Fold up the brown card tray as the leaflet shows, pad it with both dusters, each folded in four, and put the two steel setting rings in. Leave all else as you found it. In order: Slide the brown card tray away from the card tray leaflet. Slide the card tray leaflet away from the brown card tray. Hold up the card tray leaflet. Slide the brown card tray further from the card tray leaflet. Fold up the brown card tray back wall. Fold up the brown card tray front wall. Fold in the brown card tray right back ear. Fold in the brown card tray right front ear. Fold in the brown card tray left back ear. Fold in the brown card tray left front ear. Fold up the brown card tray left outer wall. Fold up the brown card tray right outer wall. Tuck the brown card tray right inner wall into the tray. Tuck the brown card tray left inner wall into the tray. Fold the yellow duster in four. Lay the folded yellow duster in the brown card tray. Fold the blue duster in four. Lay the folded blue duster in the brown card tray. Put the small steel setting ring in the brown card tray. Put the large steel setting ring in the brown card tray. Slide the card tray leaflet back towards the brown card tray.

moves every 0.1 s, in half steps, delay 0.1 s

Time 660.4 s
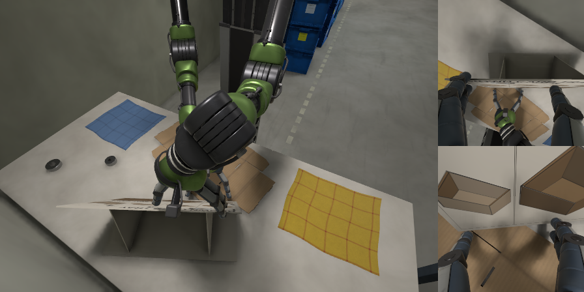C549 R487666332490586450401493507126t500426646i512573647m488574647e466591444 L481605294500600494401501514127t500576646i512426646m488426647e527579371

hold
hold
hold
hold
hold
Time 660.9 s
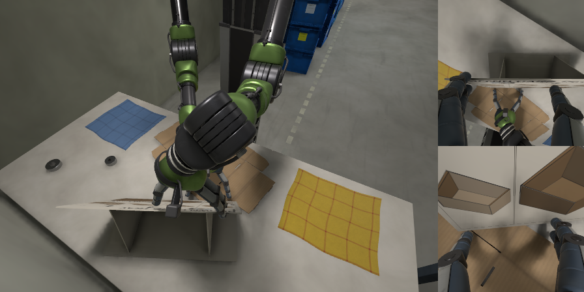C549 R487666332490586450401493507126t500426646i512573647m488574647e466591444 L481605294500600494401501514127t500576646i512426646m488426647e527579371

hold
hold
hold
hold
hold
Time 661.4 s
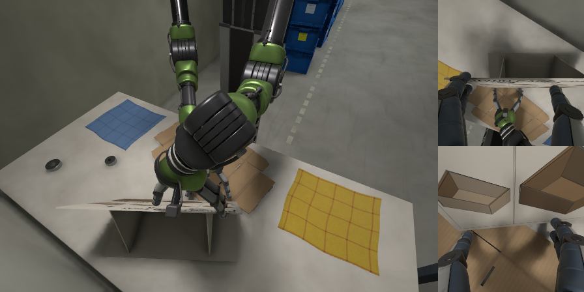C549 R487666332490586450401493507126t500426646i512573647m488574647e466591444 L481605294500600494401501514127t500576646i512426646m488426647e527579371

hold
hold
hold
hold
hold
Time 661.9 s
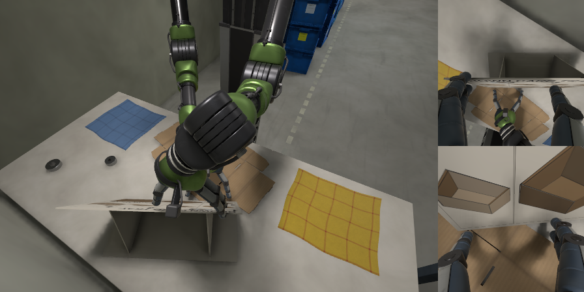C549 R487666332490586450401493507126t500426646i512573647m488574647e466591444 L481605294500600494401501514127t500576646i512426646m488426647e527579371

hold
hold
hold
hold
hold
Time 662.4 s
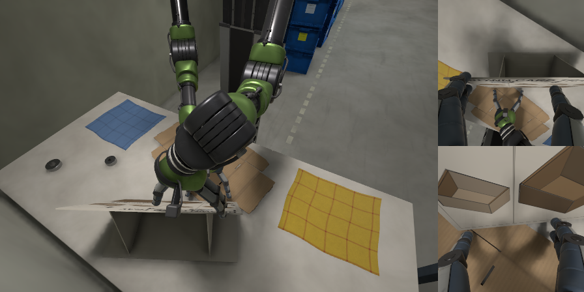C549 R487666332490586450401493507126t500426646i512573647m488574647e466591444 L481605294500600494401501514127t500576646i512426646m488426647e527579371

hold
hold
hold
hold
hold
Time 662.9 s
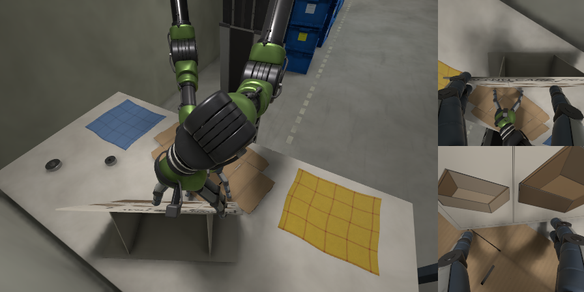C549 R487666332490586450401493507126t500426646i512573647m488574647e466591444 L481605294500600494401501514127t500576646i512426646m488426647e527579371

hold
hold
hold
hold
hold
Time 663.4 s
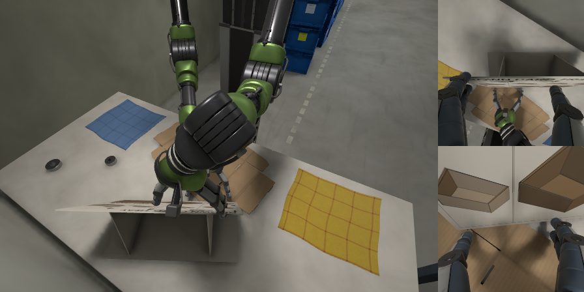C549 R487666332490586450401493507126t500426646i512573647m488574647e466591444 L481605294500600494401501514127t500576646i512426646m488426647e527579371

hold
hold
hold
hold
hold
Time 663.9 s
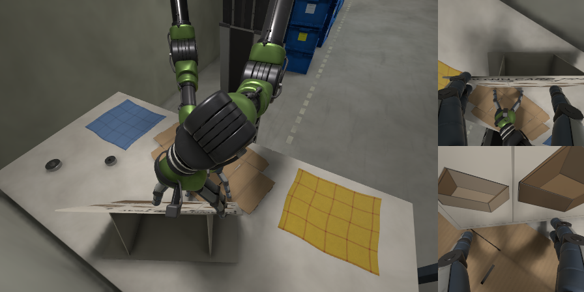C549 R487666332490586450401493507126t500426646i512573647m488574647e466591444 L481605294500600494401501514127t500576646i512426646m488426647e527579371

hold
hold
hold
hold
hold
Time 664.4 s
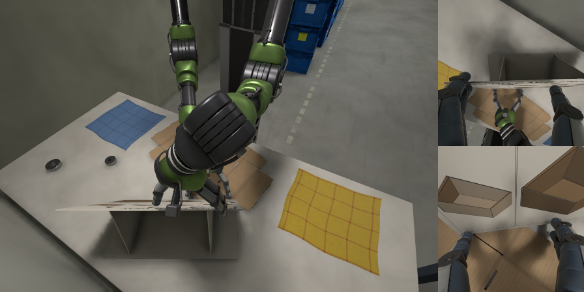C549 R487666332490586450401493507126t500426646i512573647m488574647e466591444 L481605294500600494401501514127t500576646i512426646m488426647e527579371

hold
hold
hold
hold
hold
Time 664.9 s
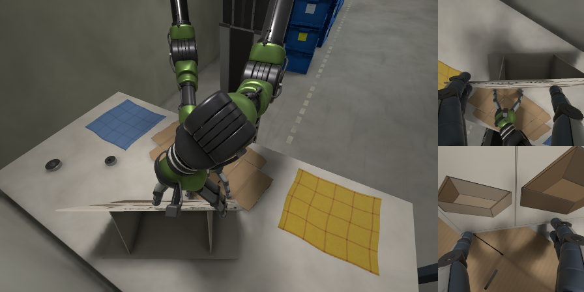C549 R487666332490586450401493507126t500426646i512573647m488574647e466591444 L481605294500600494401501514127t500576646i512426646m488426647e527579371

hold
hold
hold
hold
hold
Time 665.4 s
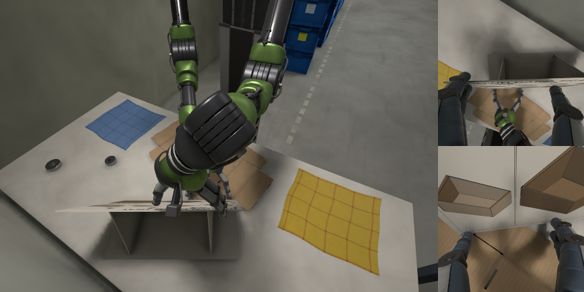C549 R487666332490586450401493507126t500426646i512573647m488574647e466591444 L481605294500600494401501514127t500576646i512426646m488426647e527579371

hold
hold
hold
hold
hold
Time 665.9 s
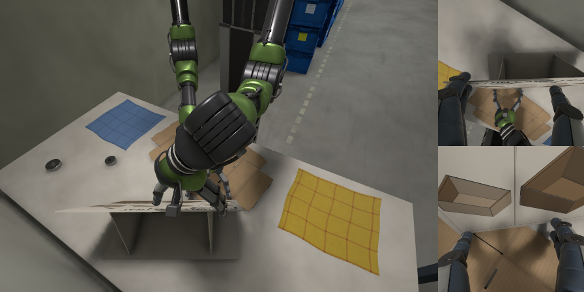C549 R487666332490586450401493507126t500426646i512573647m488574647e466591444 L481605294500600494401501514127t500576646i512426646m488426647e527579371

hold
hold
hold
hold
hold
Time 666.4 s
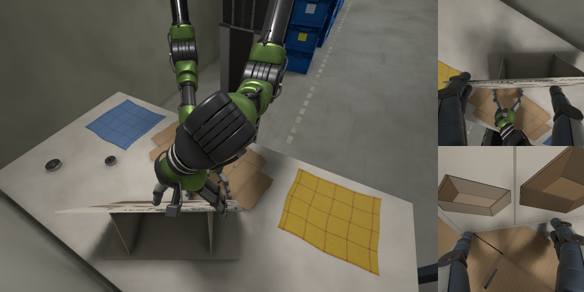C549 R487666332490586450401493507126t500426646i512573647m488574647e466591444 L481605294500600494401501514127t500576646i512426646m488426647e527579371

hold
hold
hold
hold
hold
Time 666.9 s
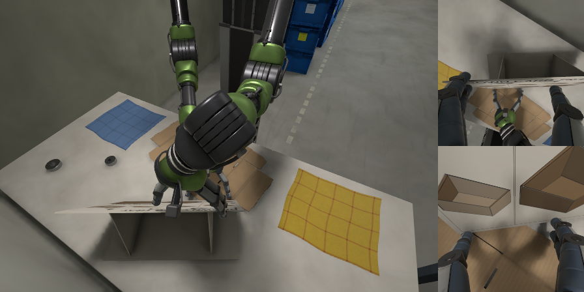C549 R487666332490586450401493507126t500426646i512573647m488574647e466591444 L481605294500600494401501514127t500576646i512426646m488426647e527579371

hold
hold
hold
hold
hold
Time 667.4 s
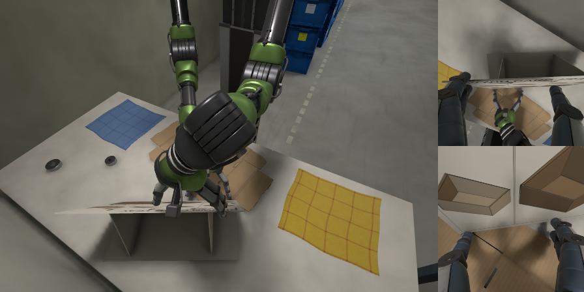C549 R487666332490586450401493507126t500426646i512573647m488574647e466591444 L481605294500600494401501514127t500576646i512426646m488426647e527579371

hold
hold
hold
hold
hold
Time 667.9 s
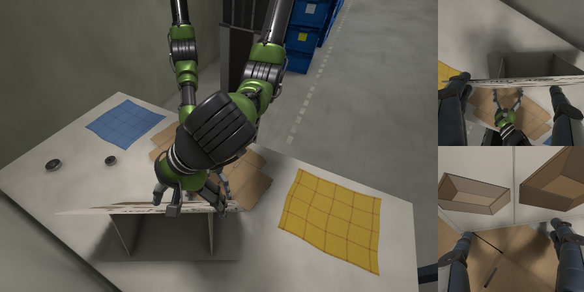C549 R487666332490586450401493507126t500426646i512573647m488574647e466591444 L481605294500600494401501514127t500576646i512426646m488426647e527579371

hold
hold
hold
hold
hold
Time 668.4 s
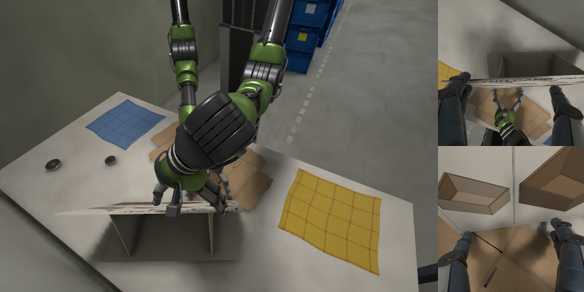C549 R487666332490586450401493507126t500426646i512573647m488574647e466591444 L481605294500600494401501514127t500576646i512426646m488426647e527579371

hold
hold
R501496504t500499500i500501500 L501496502
R502488514 L500484494
R506480525 L502470487
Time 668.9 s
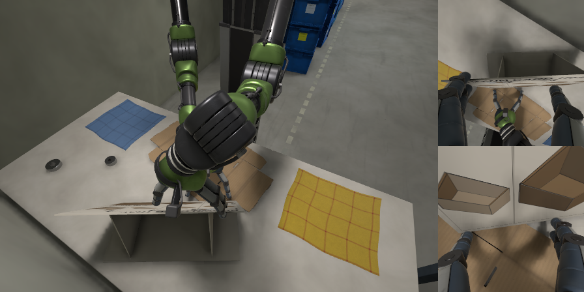C549 R487666332490586450401493507126t500425646i512574647m488574647e466591444 L481605293500600494401501514127t500576646i512426646m488426647e528579371

R503474535 L503458489
R498470540 L503454497
R491468545 L504456505
R486468548 L504464511
R483474552 L508478518496500499500
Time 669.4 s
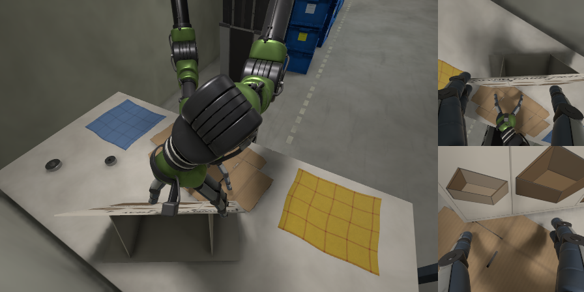C549 R487661339490586449401493507126t500424646i512574647m488574647e465596453 L482597291500600494401501514127t500576646i512426646m488426647e527575367

R482482556 L512492525494500500500
R483490560505506496500 L520502536494500500500
R484494562511514494500 L526506542494500500500
R485496566514518491500 L531510551493502498500
R484498570516520491500 L535512556491502499500
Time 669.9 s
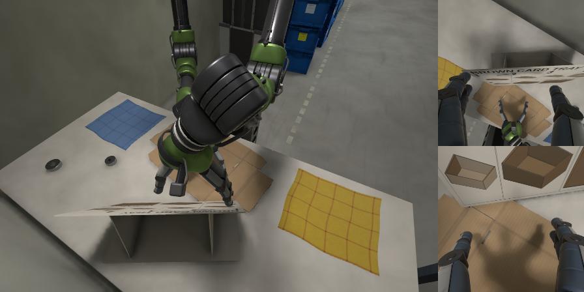C549 R483657352490588453401495511126t500424646i512574647m488574647e463602468 L485596298500599489401502514127t500576646i512426646m488426647e530582374

R484500576516520491500 L535514558491502499500
R484500583516520491500 L533516559492500501500
R485500586516520491500 L530518555494500500500
R485500586516518491500 L526520550493500498500
R486500588516518491500 L523522545491500499500
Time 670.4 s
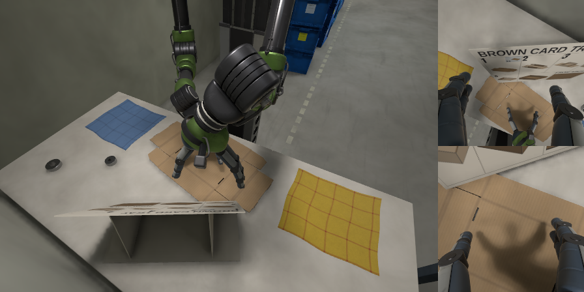C549 R480657369490593466403499526126t500424646i512574647m488574647e461605481 L493599309500599483401503515127t500576646i512426646m488426647e535592386

R484500589516518491500 L518528543489500499500
R484500589516520491500 L515534541487500500500
R485500586516520491500 L511540543487500500500
R487502586516520491500 L509546543487500500500
R487502584516520491500 L508552544487500500500
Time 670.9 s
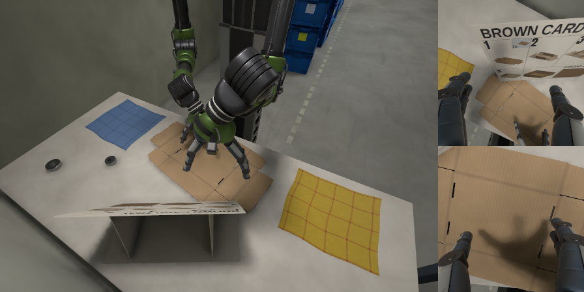C549 R476657388493597478408502539126t500424646i512574647m488574647e460606495 L496607318501597474401505514127t500576646i512426646m488426647e539599400

R487502580516520491500 L505558542487500500500
R488502575517518493500 L503564543487500500500
R488502569518518492500 L501566542487502500500
R488502562518518490500 L498568540487500500500
R490502556516520491500 L498568539487500500500
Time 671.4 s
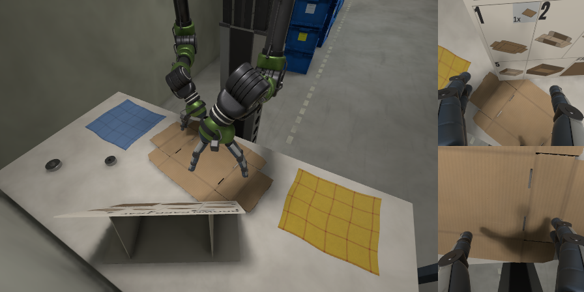C549 R474658404497599490414502551126t500424646i512574647m488574647e460605505 L497619326501594466401506514127t500576646i512426646m488426647e543604414

R492502549514518491500 L497568537487500500500
R494502542511512494500 L498566532485500500500
R495502537 L497566530485500500500
R496504535502502499500 L496562527485500500500
R495506531 L495558523488500502500
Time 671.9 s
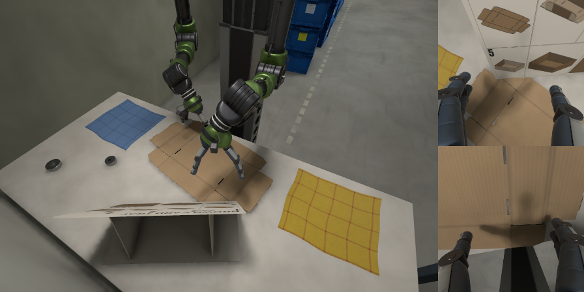C549 R472659415502600500421502561126t500424646i512574647m488574647e461604513 L496635333502590456401508513127t500576646i512426646m488426647e550606431

R494508529 L493554519
R495508525 L494552514496500501500
R496508522 L493548513
R497508518 L493546513
L493544513
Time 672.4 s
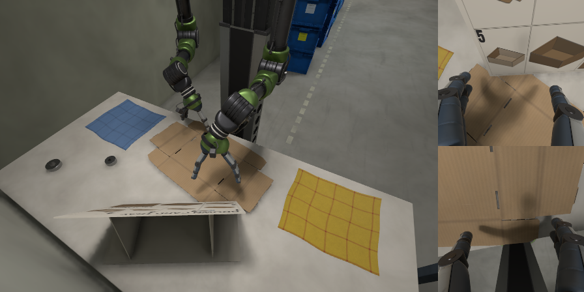C549 R470660420502600500421502561126t500424646i512574647m488574647e462603518 L494647337501588452401508513127t500576646i512426646m488426647e553606436

R501502508 L495544510
L494544508
L496540508
L497528505
L499514504
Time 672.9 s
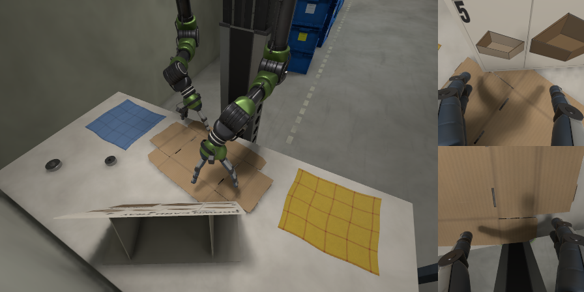C549 R470661421502600500421502561126t500424646i512574647m488574647e462603518 L493656338501588452401508513127t500576646i512426646m488426647e554606437

hold
hold
hold
hold
L501498502
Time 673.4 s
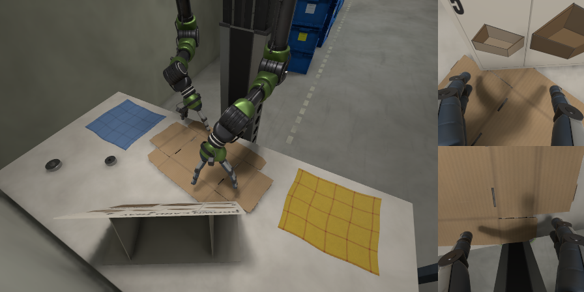C549 R470661421502600500421502561126t500424646i512574647m488574647e462603518 L493658338501588452401508513127t500576646i512426646m488426647e554606437

hold
hold
hold
hold
hold
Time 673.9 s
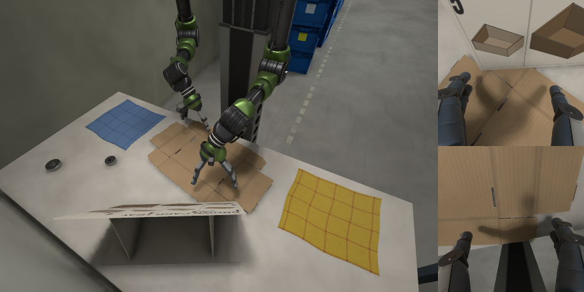C549 R470661421502600500421502561126t500424646i512574647m488574647e462603518 L493658338501588452401508513127t500576646i512426646m488426647e554606437

hold
hold
hold
hold
hold
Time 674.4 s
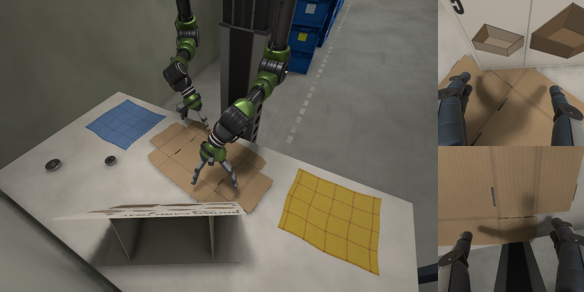C549 R470661421502600500421502561126t500424646i512574647m488574647e462603518 L493658338501588452401508513127t500576646i512426646m488426647e554606437

hold
hold
hold
hold
hold
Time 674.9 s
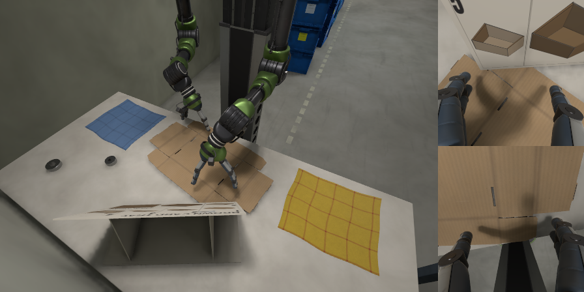C549 R470661421502600500421502561126t500424646i512574647m488574647e462603518 L493658338501588452401508513127t500576646i512426646m488426647e554606437

hold
hold
hold
hold
hold
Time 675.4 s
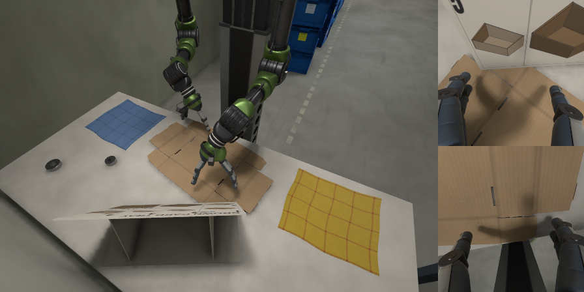C549 R470661421502600500421502561126t500424646i512574647m488574647e462603518 L493658338501588452401508513127t500576646i512426646m488426647e554606437

hold
hold
hold
hold
hold
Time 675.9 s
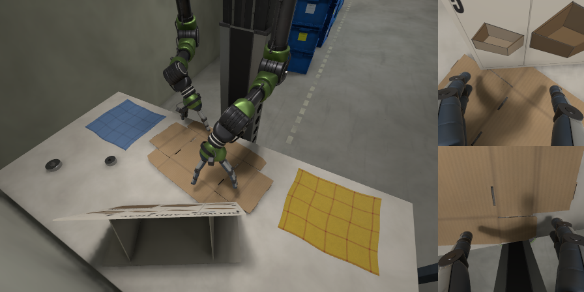C549 R470661421502600500421502561126t500424646i512574647m488574647e462603518 L493658338501588452401508513127t500576646i512426646m488426647e554606437

hold
hold
hold
hold
hold
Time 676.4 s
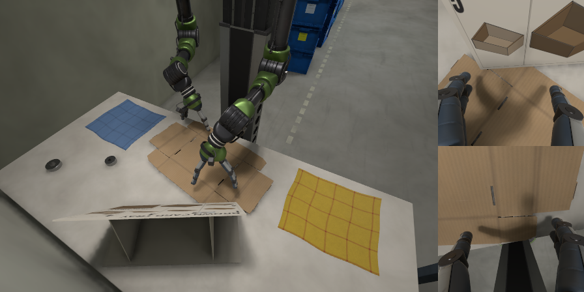C549 R470661421502600500421502561126t500424646i512574647m488574647e462603518 L493658338501588452401508513127t500576646i512426646m488426647e554606437

hold
hold
hold
hold
hold
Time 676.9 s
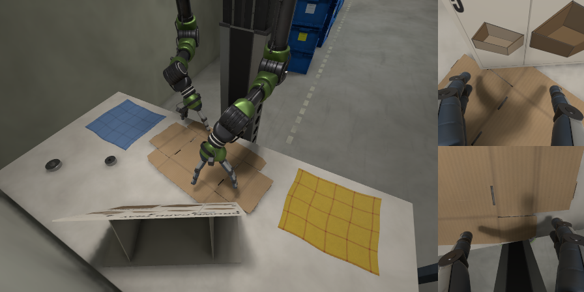C549 R470661421502600500421502561126t500424646i512574647m488574647e462603518 L493658338501588452401508513127t500576646i512426646m488426647e554606437

hold
hold
hold
hold
hold
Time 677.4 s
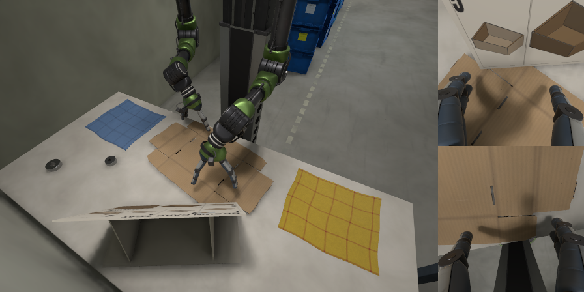C549 R470661421502600500421502561126t500424646i512574647m488574647e462603518 L493658338501588452401508513127t500576646i512426646m488426647e554606437

hold
hold
hold
hold
hold
